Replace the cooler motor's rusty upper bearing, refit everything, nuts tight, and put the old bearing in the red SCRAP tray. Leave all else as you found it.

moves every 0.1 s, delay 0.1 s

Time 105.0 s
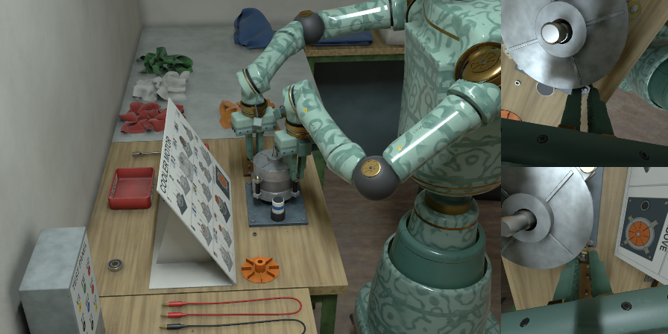C532 R500713598500600500406500466010e539646659 L527713572499600500594500534009e563673510

R499499499499464500500 L502499501500464499500
R498499498500449500500 L503499502500449500500e496492497
R498499498500443501500 L502499503501443500500
R498499498499446501500 L502499503501446500500
R499499498499467501500 L501499502500467500500
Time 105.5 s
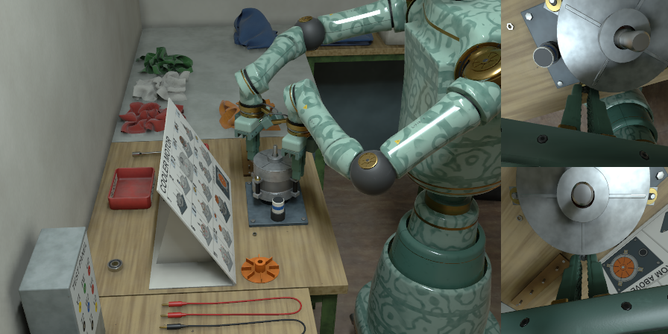C532 R500713597500600500462500408009e539650658 L528713573500600500538500592009e561669509

R499499499499489501500 L501499501500489500500
hold
hold
R500499501500509500510e499495501 L500499500500509500510
R500499501500520500505 L500499499500520500505
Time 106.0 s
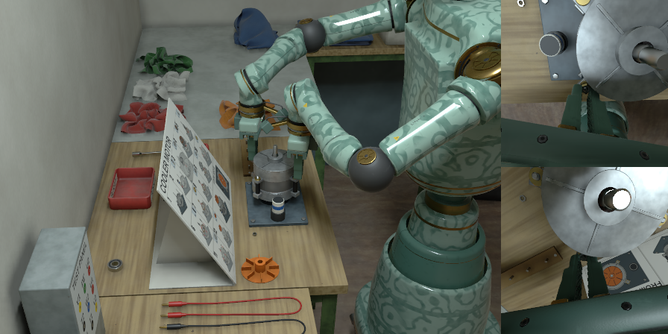C532 R500713597501600500479500402012e540651658 L528713573500600499522501598009e560667509

R501500501500536500500 L500499498500536500500e505509502
R502500502500551500500 L499500498500550500500
R503499502501557500500 L498500498499556500500e505512504
R503499502501554499500 L498500498499554501500
R502500502500534499500 L499500499500534501500
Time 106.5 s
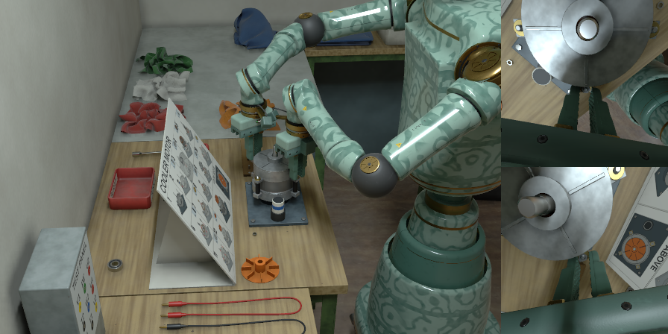C532 R500713598500600500413500450014e539647659 L528713572500600500586500550014e562671510

L500499500500512500500
R501499500
R501499500500500500500
hold
hold
R500500499500491500493 L501499500500491500493
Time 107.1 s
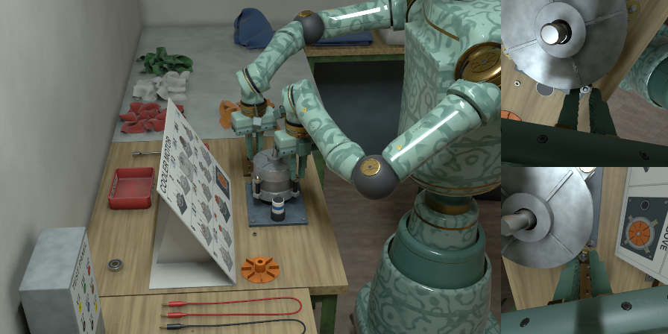C532 R500713598500600500405500468014e539646660 L527713572500600500595500532014e563673510

R499500499500480500500 L501499500500480500500
R499499499500464501500 L502500501500464500500e498495498
R498499498500450501500 L503500502500450500500
R498499497499444501500 L502500502500444500500e495491497
R498499497499446501500 L502500502501446500500
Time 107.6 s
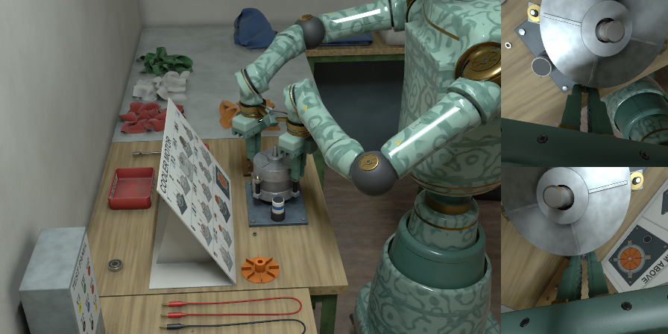C532 R500713598500600500443500418009e539649658 L528713572500600500557501582009e561670509

R499499498500466500500 L501500502501466500500
R500499499500488500500
L501500500500498499500
hold
hold
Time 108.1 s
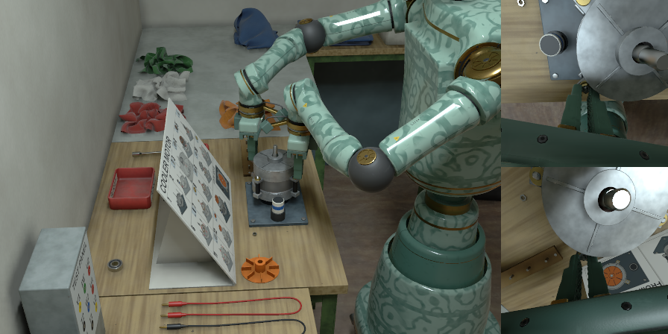C532 R499713597501600500481500402009e540651657 L528713573500600500519500598009e560667509

R500499500500509501505e499495502 L500500499500509500505
R500499501500520500500 L500500499500520500500
R501500502500536500500 L500500498500536501500e505508502
R502500502500551500500 L499499498500551501500
R503499502500557500500 L498499498499557501500e505511504
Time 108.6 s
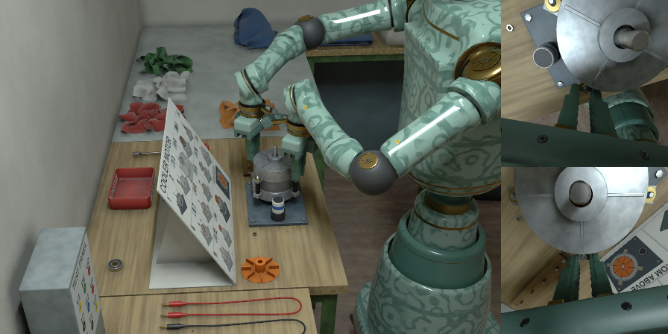C532 R500713598500600500443500418014e539649658 L528713572500600500558500582014e561669509

R503500502501554499500 L498500498499554500500
R502500502500534499500 L499500499499534500500
hold
R501499500500502500500
hold
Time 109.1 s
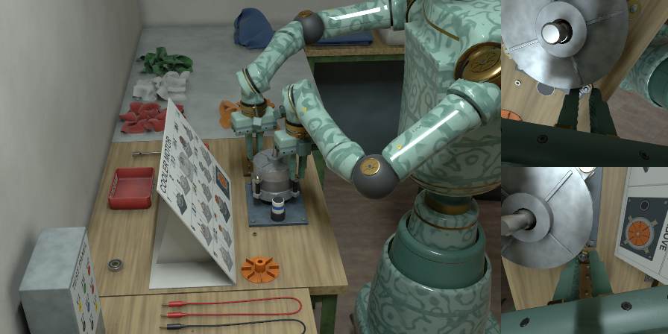C532 R500713598500600499405500468014e539646660 L527713571500600500595500532014e562672510

hold
R500500500500491500493 L501499500500492500493
R499500500500480500500 L501499501501481500500e500499499
R498500499500464500500 L502500501501464500500
R498499499500449501500 L502500502500449500500e496492497
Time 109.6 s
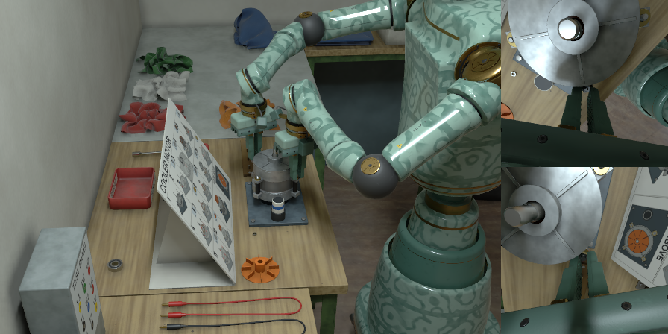C532 R500713598500600500414500448009e539647659 L528713572500600500586500552009e562672510

R498499498499443501497 L502500502500443499497
R498499498499446501500 L502500503501446499500
R499500498500466501500 L501500501501467500500
L500500500500488500500
R499500500
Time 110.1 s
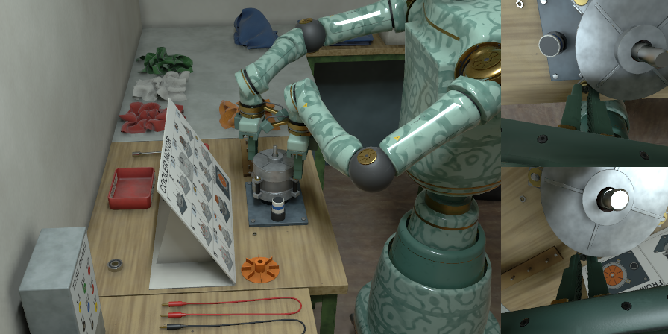C532 R500713597500600500481500402009e540651657 L528713573500600500520500598009e560667508

L500500500
R499500500500502500505 L500500500500502500505
R499500501500509500500 L500500499500509500500e502505501
R500500501500519500500e499494503 L500500499500519500500
R502499502500535500500 L500499499500536500500
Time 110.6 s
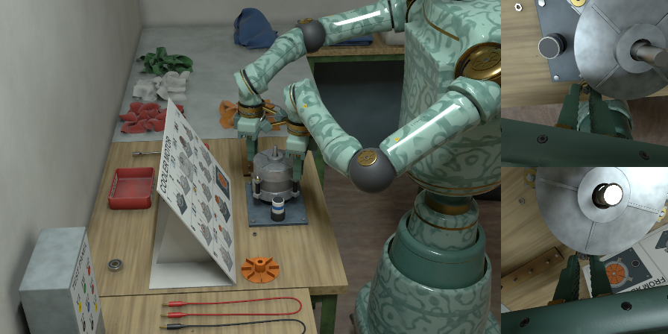C532 R499713597500600500471500404014e540651657 L528713572500600500529500596014e560667509

R503499502500550500500 L499499498500550501500e505509503
R503499502500557500500 L498499498499557501500
R503500502500554499500 L498500498499554501500e504510505
R502500501500534499500 L499500499500533500500
R501499500 L500500500500511500500
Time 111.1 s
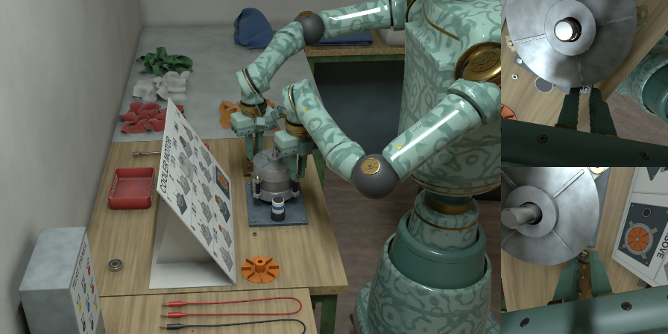C532 R500713598500600500407500464014e539647659 L527713572500600500593500536014e562672510

hold
hold
R500500500500492500493 L501499500500492500493
R500500500500481500500 L502499501500481500500
R499499499500464501500 L502499501500464500500e497494498
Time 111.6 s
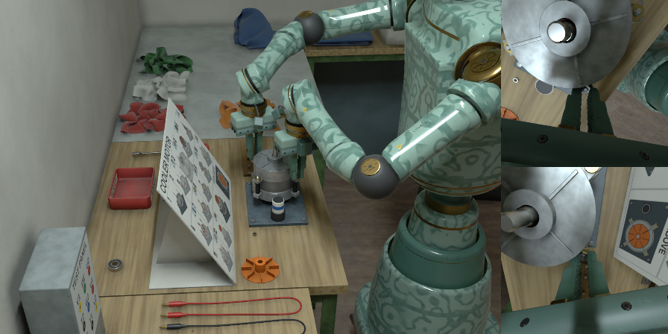C532 R500713598500600500409500460010e539646659 L527713572500600500591500541009e562672510

R498499498500449501500 L503499502500449500500
R498499497499443501497 L502499502501443500497
R499499497499446500500 L502499502501446499500e496491498
R499499498500466500500 L501499501500466499500
L501499500500489500500
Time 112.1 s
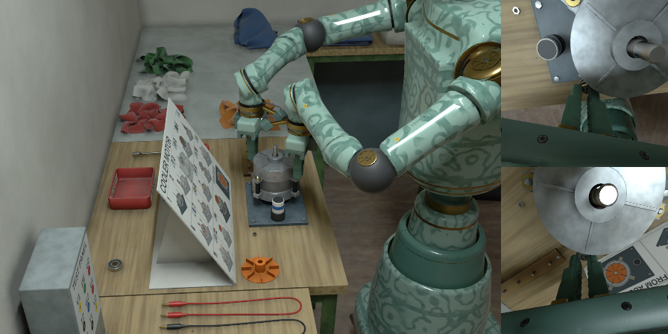C532 R499713597501600500476501403009e540651657 L528713573500600500524500597009e560667509

hold
hold
R500499501500509501505 L501499499500509500505
R500499501500520501500 L500499499500520500500
R502500501500536500500 L500499498500536500500
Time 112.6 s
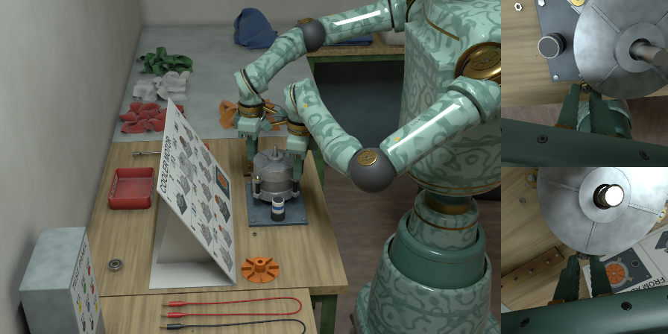C532 R499713597500600500471500404014e540651657 L528713573500600500529500596014e560667509

R503500502500551500500e497490504 L499500498499550500500e505511503
R503499503500557500500 L498500498499557501500
R503499503500554499500 L498500499500554501500
R502499501500534499500 L499499499500534500500
hold
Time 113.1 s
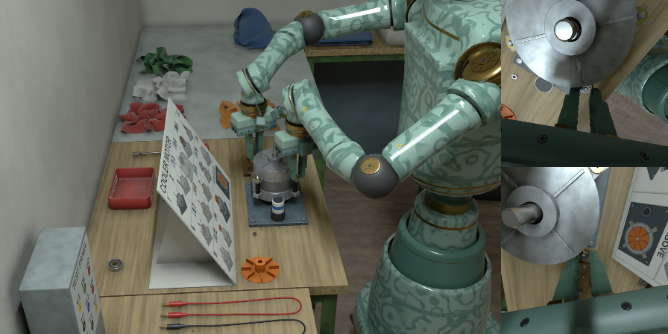C532 R500713598500600500407500464014e539646659 L527713572500600500593500536014e562672510

hold
hold
R500500500500492500493 L501500501500492501493e501502501
R500500500500481500500 L501500501500481501500
R499500499500464500500 L502500501500464500500
